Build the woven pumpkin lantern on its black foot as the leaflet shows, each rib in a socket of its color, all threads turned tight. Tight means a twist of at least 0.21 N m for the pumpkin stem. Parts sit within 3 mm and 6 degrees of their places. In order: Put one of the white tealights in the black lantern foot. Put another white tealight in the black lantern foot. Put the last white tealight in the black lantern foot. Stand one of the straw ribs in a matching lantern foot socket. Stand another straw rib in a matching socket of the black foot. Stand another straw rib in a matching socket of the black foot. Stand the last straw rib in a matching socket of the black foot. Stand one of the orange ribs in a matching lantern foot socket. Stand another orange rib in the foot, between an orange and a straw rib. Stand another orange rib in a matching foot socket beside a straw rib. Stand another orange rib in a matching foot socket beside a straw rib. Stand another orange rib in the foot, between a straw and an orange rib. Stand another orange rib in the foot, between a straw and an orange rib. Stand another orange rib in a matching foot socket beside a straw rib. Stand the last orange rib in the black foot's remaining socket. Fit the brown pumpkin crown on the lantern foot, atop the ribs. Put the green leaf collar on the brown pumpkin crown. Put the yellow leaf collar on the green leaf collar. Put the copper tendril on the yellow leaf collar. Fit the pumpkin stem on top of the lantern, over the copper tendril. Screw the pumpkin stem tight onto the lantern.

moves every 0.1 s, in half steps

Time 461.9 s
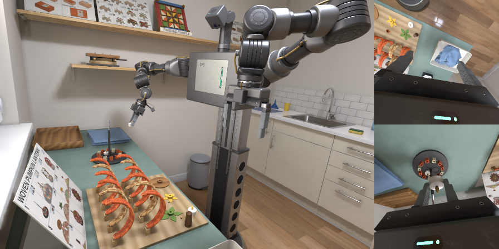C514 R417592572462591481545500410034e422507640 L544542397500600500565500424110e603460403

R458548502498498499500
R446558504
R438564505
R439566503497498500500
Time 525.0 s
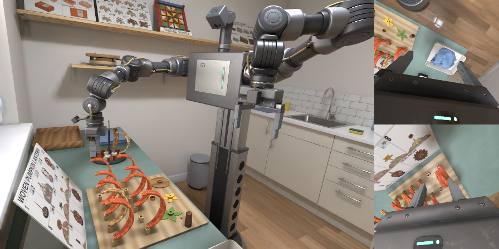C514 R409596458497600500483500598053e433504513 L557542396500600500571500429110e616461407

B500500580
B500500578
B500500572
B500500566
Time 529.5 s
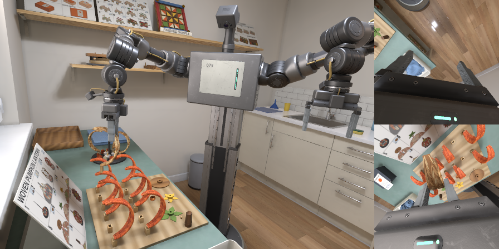C514 R437564427498600499504501600036e430478487 L612541407500600500592500460110e663461439

R409506596501612496500e414496587
R417506593500608497500e425498586
R427502587501600498500e436502582
R440502570501580498500e452510564
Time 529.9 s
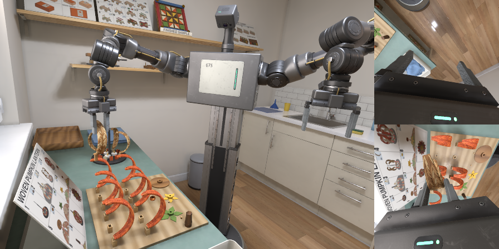C514 R419565446500600500572501569036e414477505 L612541407500600500592500460110e663461438

R456502549501556498500e470506545
R475502526501532498500e484506523
R492500507
hold
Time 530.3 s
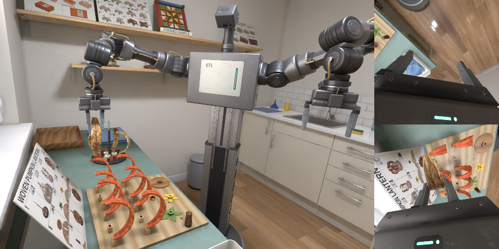C514 R413566453501600500588499548036e409479511 L612541407500600500592500460110e663460439

hold
hold
hold
B500500497
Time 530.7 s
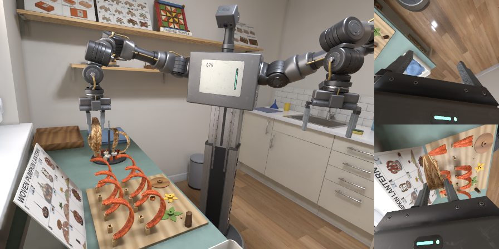C514 R413566452501600500588499548036e409479511 L612541407500600500592500460110e663461438

B500500487
B500500472
R498500503 L497500500 B500500456
L493498502 B500500444
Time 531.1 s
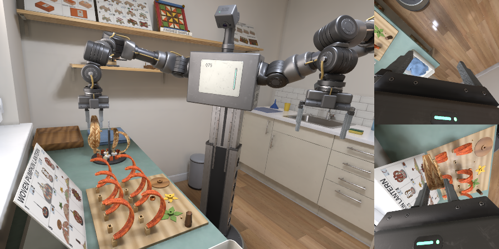C514 R407565462500600500591499542036e407479521 L602542403500600500589500454110e655461431

R493502505 B500500434
R496500505 L494498501 B500500427
B500500422
R502498501 B500500423
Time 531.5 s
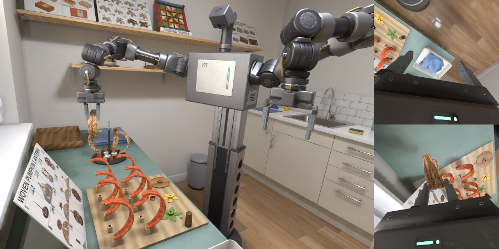C514 R392566495501600500597499523036e404479552 L571541397500600500578500437110e628460414

B500500426
B500500433
B500500441
B500500453
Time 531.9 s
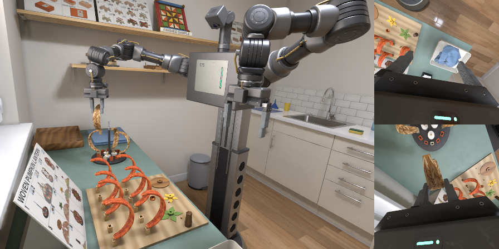C514 R385566528501600500600499503036e408479582 L541541397500600500564500423110e601460402

R501498498502500501500 L503500500 B500500468
R502498497 L506500499 B500500483
R502498494
R502498494 L505500497
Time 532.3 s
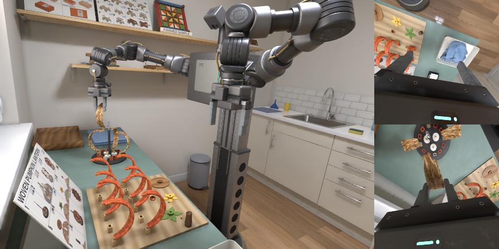C514 R384566539500600500600500497036e410479590 L532541399500600500559500419110e592460399

hold
R500500500
hold
hold
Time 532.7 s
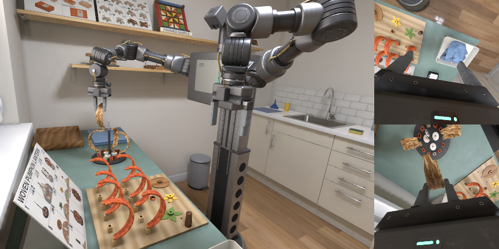C514 R384565538500600500600500497036e410479590 L532541398500600500559500419110e592460399

hold
hold
R501516508501500498500
R498538516502502497500
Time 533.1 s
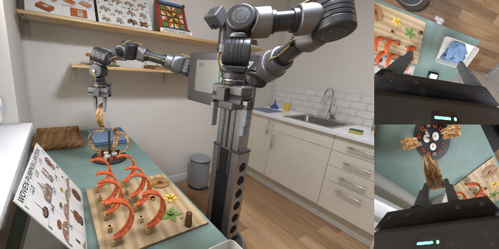C514 R384566538501600501600499497036e410479590 L532541398500600500559500419110e592460399

R498570516
R498590506
R499602502
R500602500
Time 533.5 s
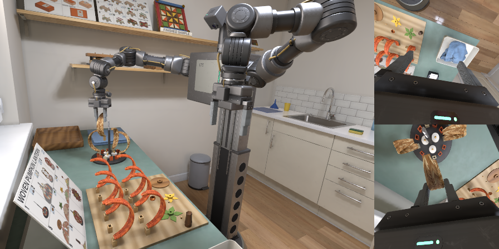C514 R384583540502600502600498496036e409490588 L532541398500600500559500419110e592460400

R501590498e495550486
R503578500
R500560500
R500544503
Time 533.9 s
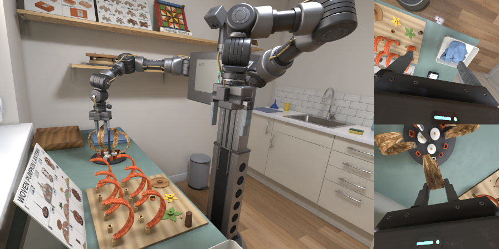C514 R384599540502600502600498496036e408499585 L532541398500600500559500419110e592460399

R500526500
R500516500
hold
hold
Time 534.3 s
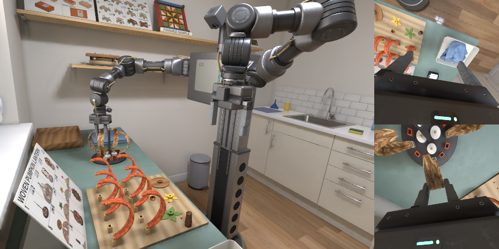C514 R384604540502600502600498496036e409502585 L532541398500600500559500419110e592460399

hold
hold
R502506501
R502512501498500499500
R502516501
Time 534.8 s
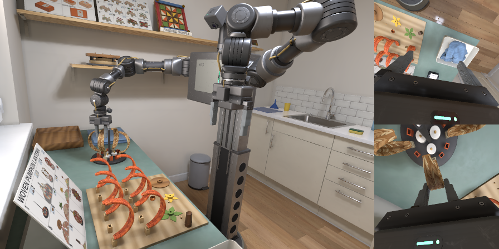C514 R384605540502600501600498496036e409503585 L532541398500600500559500419110e592460399

R500516500
R500520500
R500522500
R502528501
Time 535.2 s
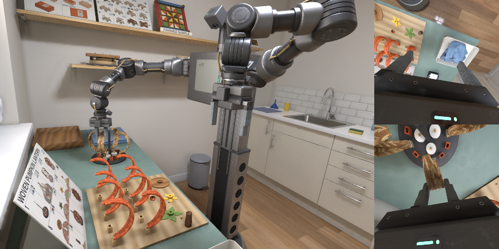C514 R384609541502600501600498496036e409506584 L532541398500600500559500419110e592460399

R500528500
R500520500
hold
hold
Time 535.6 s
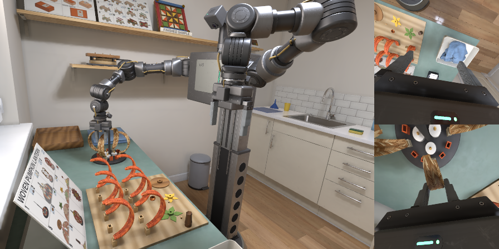C514 R384613540502600501600498496036e409509583 L532541398500600500559500419110e592460399

R502502501500500500510
R500502503500500500505
hold
hold
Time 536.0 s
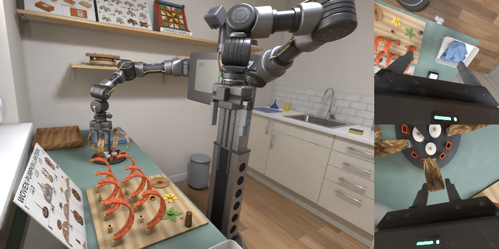C514 R384613541502600501600498496041e409509583 L532541398500600500559500419110e592460399

R501494498
R501474498
R501450498
R502424497500496500500e493446512
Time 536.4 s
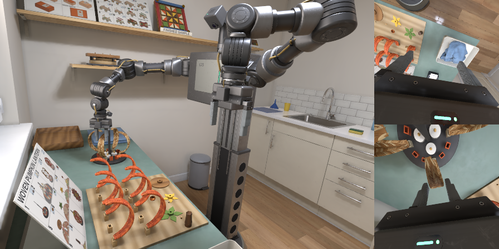C514 R384610540502600501600498496041e409506584 L532541398500600500559500419110e592460399

R514414485500486500512e497436508
R545432456500450500500e498444486
R578462424497414500500e505460455
R598486401497394500500
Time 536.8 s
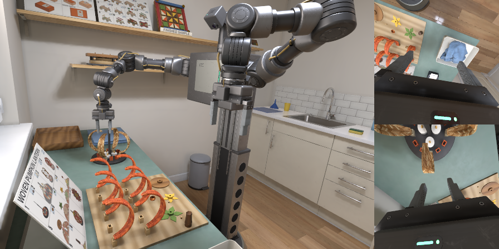C514 R392595533501600500596499528053e409495582 L532541398500600500559500419110e592460400

R601498397499388502500
R602504399499388502500
R602504399499386502500
R601502401499388502500e536482389
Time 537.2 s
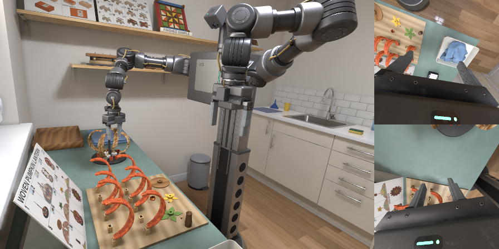C514 R413595512500600500546500589053e412492563 L532541398500600500559500419110e592460399

R601502401500390503500
R598502404499394504500
R593502410500402503500
R573502430499420502500
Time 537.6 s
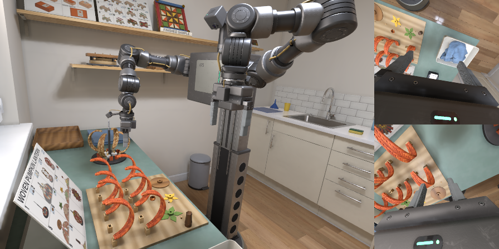C514 R434596492498600499473500596053e423489541 L532541398500600500559500419110e592461400

R548500451500444500500
R524500476500470500500
hold
hold
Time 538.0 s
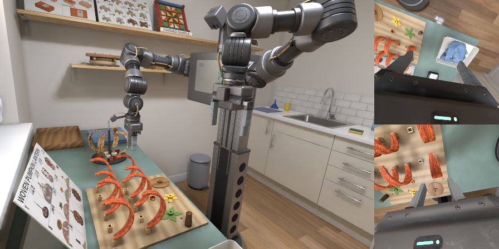C514 R440596486497600499449500586053e428489534 L532541398500600500559500419110e592461400

hold
R500524500
R501548498500498500500
R502568501e501560493
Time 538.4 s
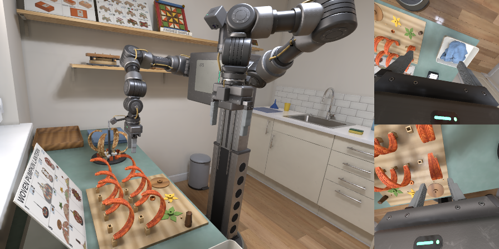C514 R440599486498600499449500586053e428493533 L532541398500600500559500419110e592461400

R500568500e500566497 Le500498500
R499560502
R500544500
R500522500
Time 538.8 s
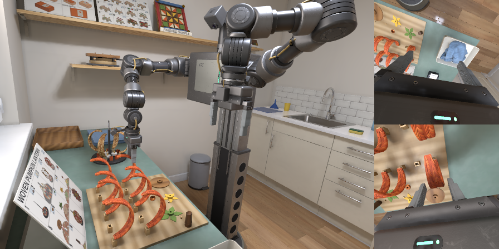C514 R440613486498600499448500586053e429504532 L532541398500600500559500419110e592460400

hold
hold
R502500501500500500460
R499500502500500500460
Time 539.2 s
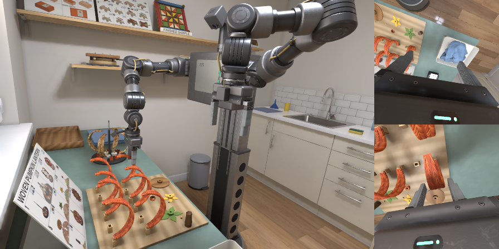C514 R440614486498600499448500586053e429505532 L532541398500600500559500419110e592460400

R499500502500500500460
R500498500500500500460
R502498501500500500463
hold
